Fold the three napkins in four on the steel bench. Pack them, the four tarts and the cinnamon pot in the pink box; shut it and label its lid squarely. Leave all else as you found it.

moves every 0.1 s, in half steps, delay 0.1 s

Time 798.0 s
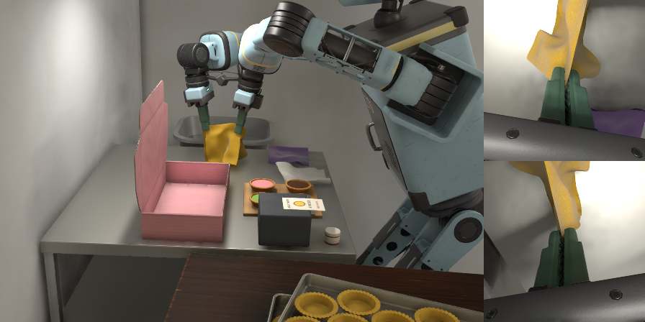C521 R473619636518598495470500405003e521562690 L496619629481598506530500595002e521536555

R500488510500520500500 L495486493498520500500
R500492510500522502500 L493490492498522500500
R498494510497524503500 L492494492498524502500e501496488
R500494510495526505500 L490496490495526505500
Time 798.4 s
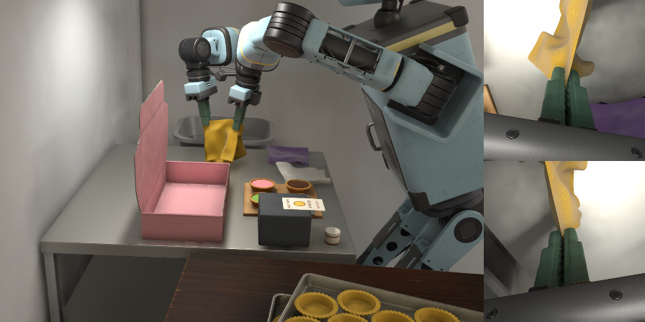C521 R473617638516598491455499411003e523562694 L495616627482598508545501589002e521536551

R501496513494530507500 L488494489492528507500
R503498515492532507500 L486496491493530505500
R501496515493532505500e516492540 L484496490495532505500
R501496513495532505500 L484496490494534507500
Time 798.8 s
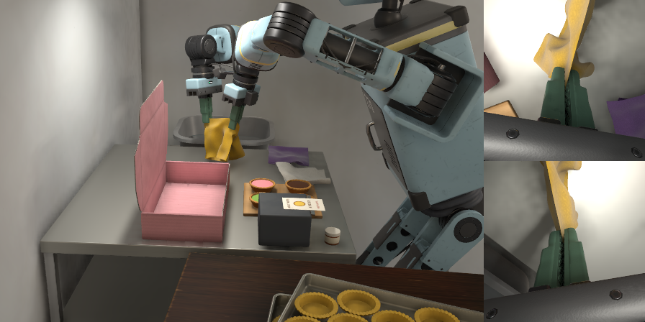C521 R474616641509598483436492424003e525561703 L492615625480598508564507576002e521536549

R501496513494534507500 L484496490494534507500
R503498513492534507500 L483496492493534505500
R503498513492534507500 L481498492493534505500e499502496
R502498511494532507500 L483498492492532507500
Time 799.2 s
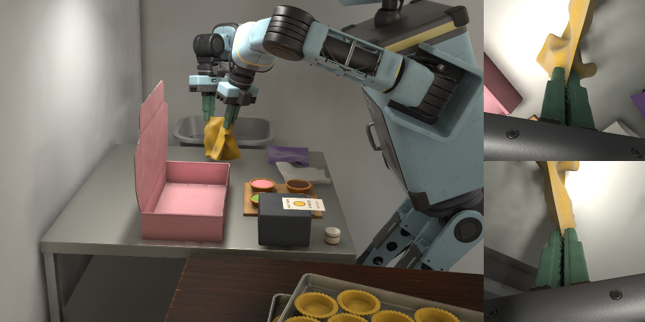C521 R475615643500597478421487440003e528561709 L489615624478597508579513560002e520537548

R500498508494530507500 L483498492494530507500
R499498506496530509500 L483498494496528509500
R499500506497528514500 L480500496495528513500
R499500506498528518500e519488527 L480500496496528518500
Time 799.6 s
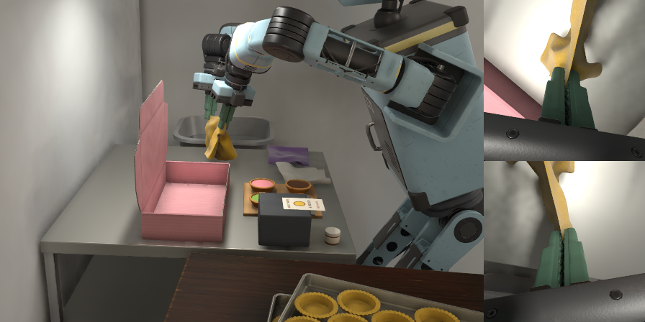C521 R475615644487596475410478463003e532561716 L484615623473596510590522537002e520538546

R501502506496530518500 L478500497496528518500
R501502506496530518500 L478500497496528518500
R501504504496528518500 L478502497496528518500
R501500504496526518500 L480500498496526518500
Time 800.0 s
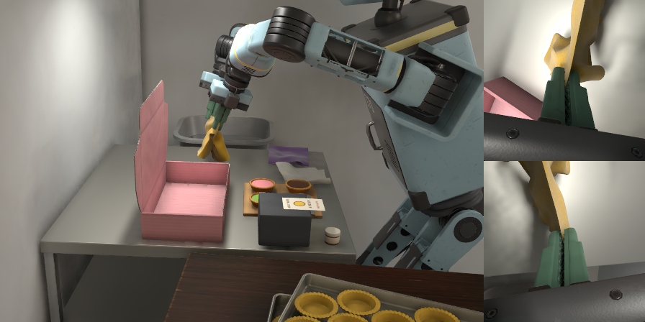C521 R475615645469592477408465483003e536560721 L479615622463592515592535517002e520538544

R503500505499526516500 L482500498497526516500e502496490
R503502505499524514500 L482502498497522514500e502496490
R501502504497520512500 L484502499497518512500e501498494
R501500504498514508500 L488500499498514510500
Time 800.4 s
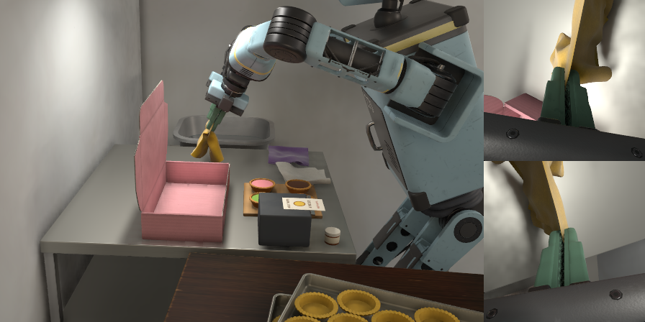C521 R476615646457588481410456498003e537560723 L476615622457588519590544502002e520537542

R501502504499510506500 L492500498499510506500
hold
L498500498
hold
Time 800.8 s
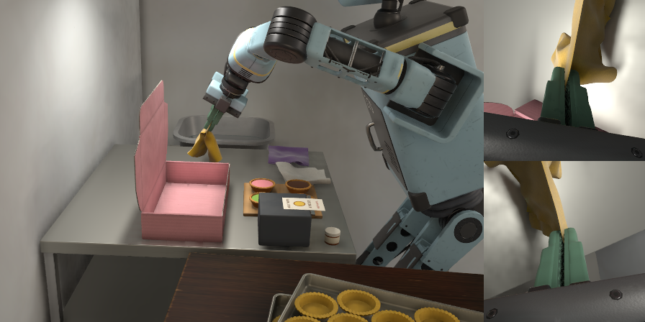C521 R476615646453586482412453504003e538561724 L475615622455587521588547495002e520537542

hold
hold
hold
hold
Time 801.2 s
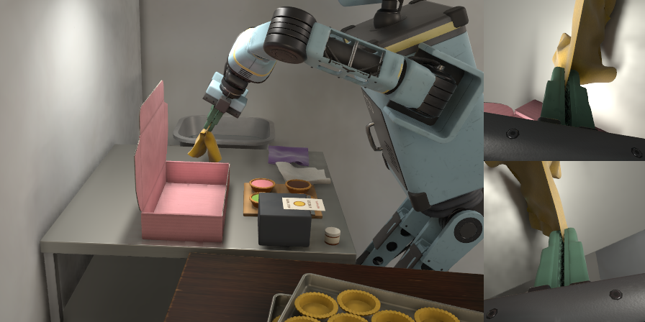C521 R476615646453586482412453504003e538561724 L475615622455587521588547495002e520538542

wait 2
R497502503502500500500 L498500498498498502500
R495502503 L495500497495496503500
R493502503502500502500 L492498498491494504500
R491502504 L490498498489492504500
R491502504502500502500 L490498498489492504500
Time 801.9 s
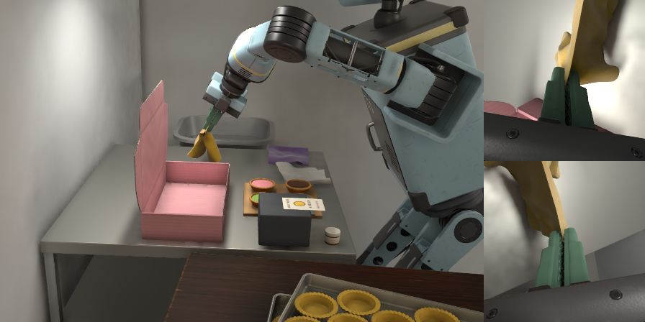C521 R475615646452586483413452504003e537561723 L474615622453587518588548495002e520537544

R491500504503500505500e498496498 L490500498489492504500
R489500502e498496498 L488500497487492505500
R489500502501500504500e498498498 L488500497487490505500
R489500504e498500498 L490500498487490505500
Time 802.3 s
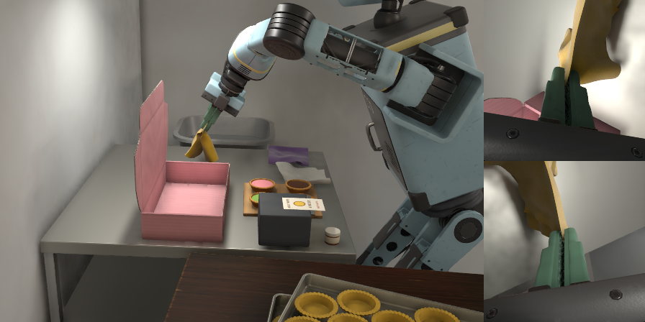C521 R473615646449585483414449504003e537561723 L472615622450586508586550495002e521536550

R491502504502502502500e498500498 L493502496489492504500
R493500503502502502500 L493498496493494503500
R496502501502500502500 L495500497493496503500
hold
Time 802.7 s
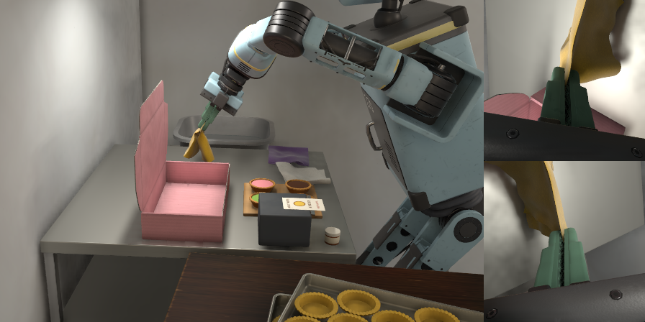C521 R471615647447583483415447504003e537561723 L470615623447585499585553496002e521536556

R499500504
L499500496500498500500
hold
hold
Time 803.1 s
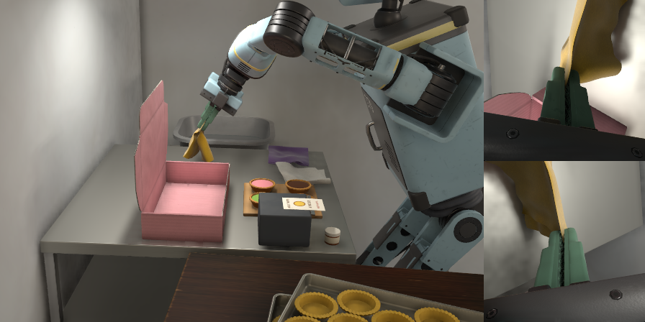C521 R471615647447583483416447504003e537561723 L470615623447585498585553495002e521536556

hold
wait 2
R510500502501500494500 L509498496499498496500
R520498502501500488500 L521496496500498490500
R530496503501500486500 L529496496499500485500
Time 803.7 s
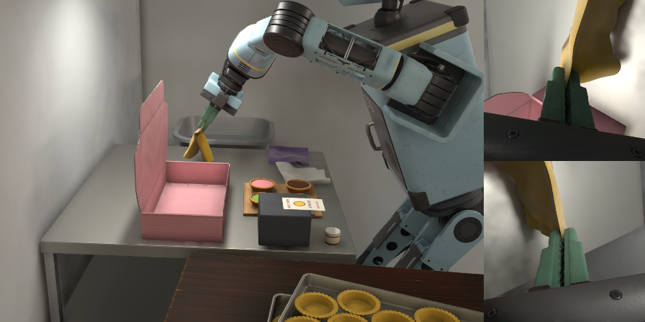C521 R472615647448584483415448504003e537561723 L471615622448585498585552495002e521536556

R536496502502500482500 L534496495500500482500
R541496501501500478500 L540496494500498480500
R543494499501500476500 L544496495501498478500
R547496500501500476500 L548496494502500474500e501494484
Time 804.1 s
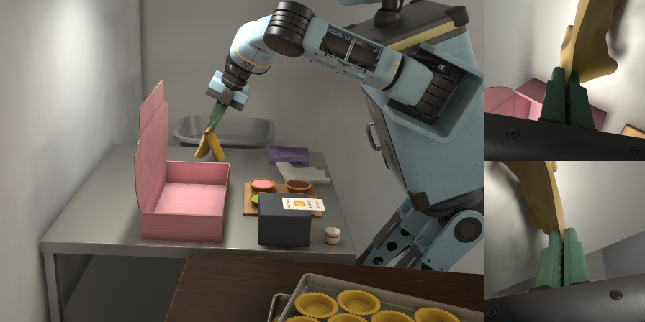C521 R479614646459589483409459504003e538559724 L478614622459591499591541496002e521536553

R549496501500500473500 L548496494500500473500e501496484
R549496501500500471500 L548494496500500473500
R547496500500500471500e500486498 L548496496500500471500
R545498500500500473500e499488496 L544498495502500474500
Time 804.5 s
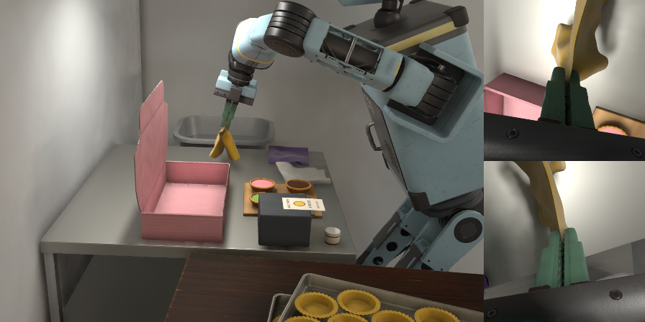C521 R489613646476595482403476505003e538558724 L488613622477597500597523495002e521536550

R543498501500500473500e498498498 L542498497502500474500
R541502501500498473500 L542502497500500473500
R541502501500498471500 L540502496498500473500
R541502501500500471500 L538502496498498473500
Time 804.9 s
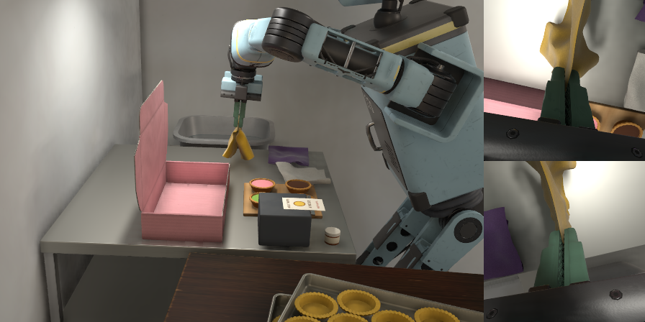C521 R498613645494598481400495505003e538557724 L497613621496600501600504494002e520539548

R539504498501500469500 L540504496498498471500
R541506499501498469500 L540506496497500469500
R541506499501498469500 L538504496497500469500e495520505
R537506500499498469500 L538506496498498471500
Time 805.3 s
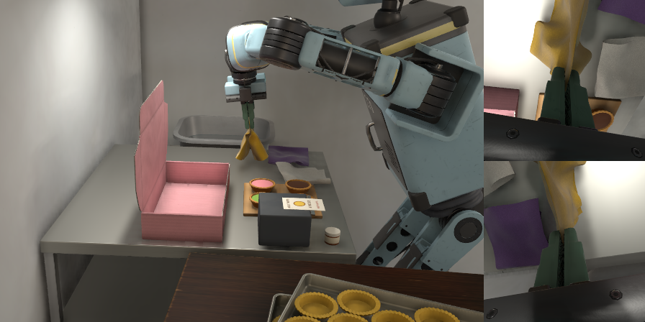C521 R508614645517597480402518505003e537559722 L507614621519598499598481495002e518545548

R534504501498498471500 L535506498498500473500
R531506501499500475500 L529506496497500475500
R527504500500500480500 L525504497498500479500
R520502500500498482500 L519502496500500484500
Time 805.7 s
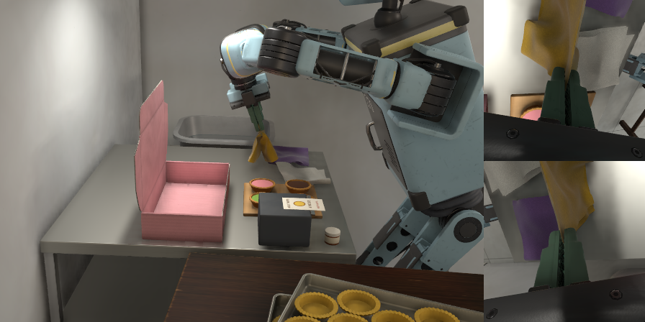C521 R514615645533592479406535505003e536562722 L513615620536593499593464495002e517548549

R514502501499498485500 L513502497499498487500
R508500500 L507500497
R504500501
L500500498498500500500
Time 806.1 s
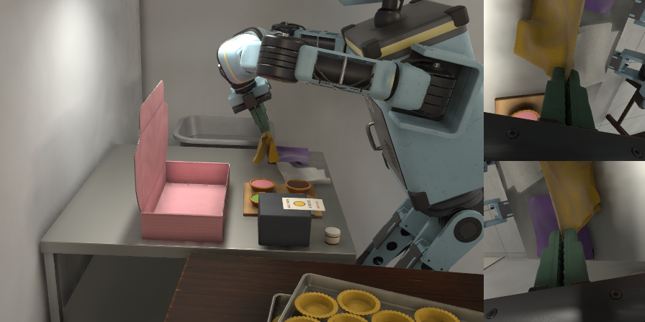C521 R517616644541588478410543505003e536563721 L516615620544590499590456495002e517551548

hold
hold
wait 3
R502504500501498494500 L500506498499500496500
R502510500500498490500e493502492 L500512498498500489500
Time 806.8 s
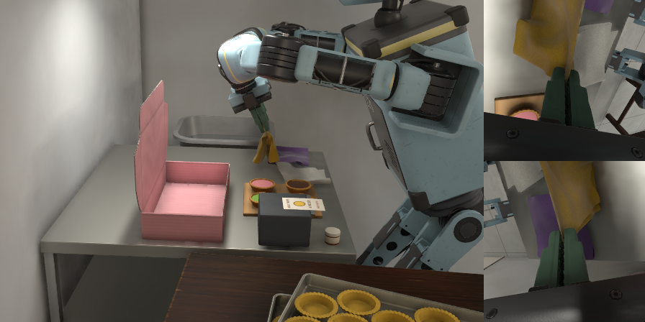C521 R517616644542588479410544505003e535564721 L516615620544590498590456495002e517552549

R500516502499498485500 L498516498497500485500e497520512
R498518502499500485500 L498518498497500485500
R496518501499500485500 L496516499499500487500
R496518501501498488500 L494518499498500489500
